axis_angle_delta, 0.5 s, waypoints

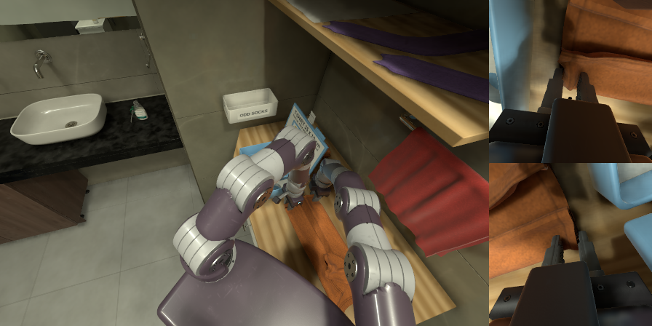R 562 32 867, 0 0 -100, 78 63 0, 26. L 453 111 866, 1 -1 -100, -58 -82 0, 24. Base. Head 35 52. Camera 3 43 1701, 50 35 -79, 57 -82 0

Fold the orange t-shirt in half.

right position: -0.7 -0.5 -0.3; rotation: -0.52 0.85 -0.03 0.2; gripper: 0.9
left position: -0.5 -0.6 -0.3; rotation: 0.99 0.14 -0.05 0.3; gripper: 0.9
base: 0.0 0.0 0.0
